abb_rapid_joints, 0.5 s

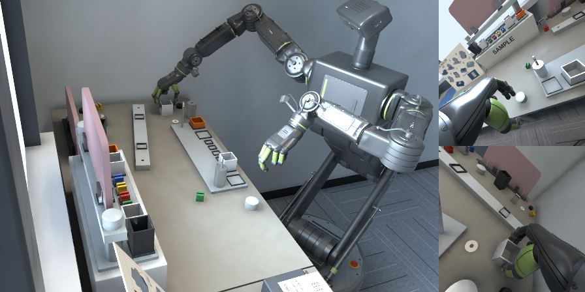R joints 32 115 -70 95 106 -17 9, 305 -662 49, 1 0 -100, 90 -44 1, 51, tips 15 14 125, 23 80 126, 6 80 125, -10 41 66, -21 39 59. L joints 94 20 -89 119 58 -89 87, 416 -21 138, 0 0 -100, -98 21 0, 49, tips 15 -15 124, 24 -79 125, 6 -79 125, -10 -40 66, -21 -39 59. Torso joints 300. Base. Camera 1375 570 879, -64 -55 -53, -69 71 10
T_ROB_R: MoveAbsJ [31.5,114.5,-70.2,94.6,105.5,-17.2,8.9], vmax, fine, tool0;
T_ROB_R: g_MoveTo 51.4;
T_ROB_R: Set_thumb [14.8,13.5,124.6];
T_ROB_R: Set_index [23.4,80.3,125.7];
T_ROB_R: Set_middle [6.4,79.6,125.2];
T_ROB_R: Set_ring [-10.1,40.7,66.2];
T_ROB_R: Set_little [-21.2,39.5,59.3];
T_ROB_L: MoveAbsJ [93.8,20.0,-88.6,119.2,57.5,-89.1,87.5], vmax, fine, tool0;
T_ROB_L: g_MoveTo 49.2;
T_ROB_L: Set_thumb [14.6,-14.8,124.3];
T_ROB_L: Set_index [23.6,-78.9,125.3];
T_ROB_L: Set_middle [6.1,-79.1,124.8];
T_ROB_L: Set_ring [-9.9,-39.8,65.6];
T_ROB_L: Set_little [-21.3,-38.9,59.4];
Set_torso [299.6];
Set_base [0.0,0.0,0.0];

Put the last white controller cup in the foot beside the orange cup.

T_ROB_R: MoveAbsJ [31.1,113.6,-70.8,94.1,104.9,-16.1,9.4], vmax, fine, tool0;
T_ROB_R: g_MoveTo 30.5;
T_ROB_R: Set_thumb [15.3,18.3,124.2];
T_ROB_R: Set_index [23.4,72.4,125.7];
T_ROB_R: Set_middle [6.4,75.2,125.2];
T_ROB_R: Set_ring [-10.1,40.7,66.4];
T_ROB_R: Set_little [-20.9,39.5,59.3];
T_ROB_L: g_MoveTo 49.1;
T_ROB_L: Set_thumb [14.6,-15.1,124.3];
T_ROB_L: Set_index [23.6,-78.4,125.5];
T_ROB_L: Set_middle [6.0,-79.1,124.8];
T_ROB_L: Set_ring [-9.9,-39.9,65.7];
T_ROB_L: Set_little [-21.0,-39.0,59.0];
